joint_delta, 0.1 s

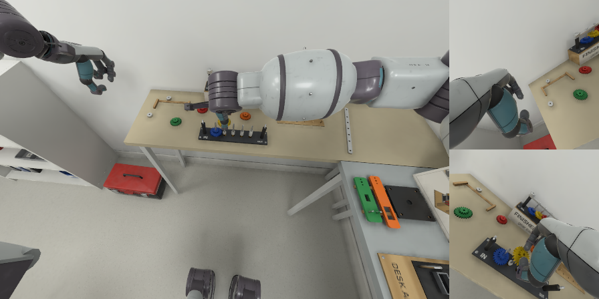R joints 112 25 -101 117 42 -85 90, 642 73 94, 2 -9 -100, 99 11 1, 9, tips 25 37 134, 26 77 136, 9 55 78. L joints 83 88 -57 118 66 -59 39, 639 490 206, 1 1 -100, -100 -5 -1, 18, tips 24 -31 133, 26 -85 136, 9 -54 93. Torso joints 437. Base. Camera 205 11 577, 53 8 -84, 15 -99 0

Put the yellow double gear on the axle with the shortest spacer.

R494500497498493503501491t501512495i502489495m500500501 L500500500500500500500501t500499499i500500500m499500500 B500500500
